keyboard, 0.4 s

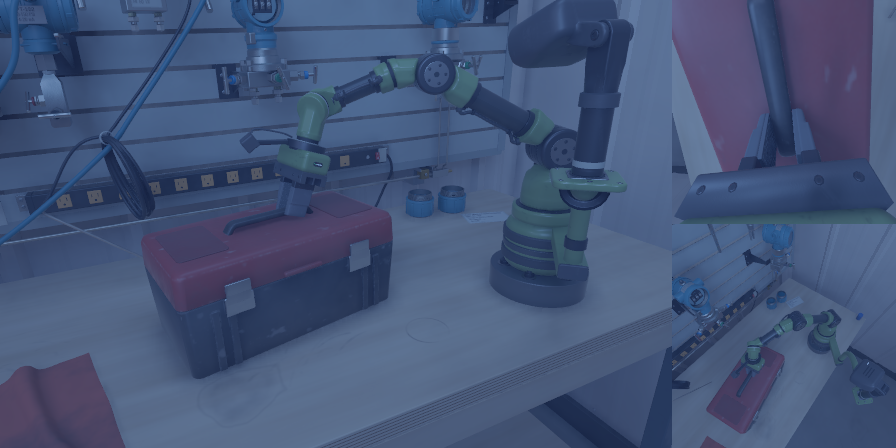R -90 252 748, -29 94 -18, -58 -2 82, 22. Camera 449, -2 36 93, 100 4 0

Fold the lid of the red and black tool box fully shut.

> d1 r1 e1 z15
